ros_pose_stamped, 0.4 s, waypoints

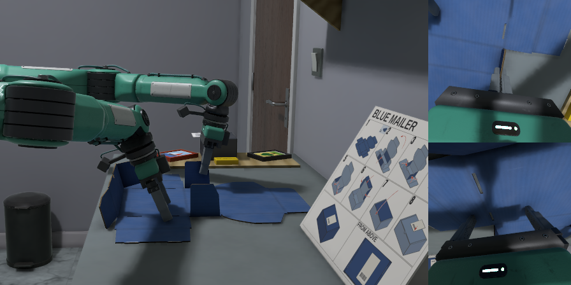R 631 -89 877, 39 0 -92, 0 100 0, 110. L 738 121 914, -20 0 -98, 1 100 0, 2. Base. Camera 597 -1290 1255, 12 98 -19, 99 -11 2
right_pose: {position: {x: 0.6313, y: -0.0890, z: 0.8775}, orientation: {x: 0.002, y: 0.980, z: 0.000, w: 0.200}}
right_gripper: {position: 0.1095}
left_pose: {position: {x: 0.7384, y: 0.1213, z: 0.9145}, orientation: {x: -0.005, y: -0.995, z: -0.001, w: 0.103}}
left_gripper: {position: 0.0018}
base: {forward: 0.0000, left: 0.0000, turn_left: 0.000}

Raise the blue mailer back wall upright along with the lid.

right_pose: {position: {x: 0.6315, y: -0.0891, z: 0.8628}, orientation: {x: 0.001, y: 0.981, z: -0.003, w: 0.193}}
right_gripper: {position: 0.1100}
left_pose: {position: {x: 0.7156, y: 0.1221, z: 0.9265}, orientation: {x: -0.004, y: -0.999, z: 0.000, w: 0.040}}
left_gripper: {position: 0.0049}
base: {forward: 0.0000, left: 0.0001, turn_left: 0.000}
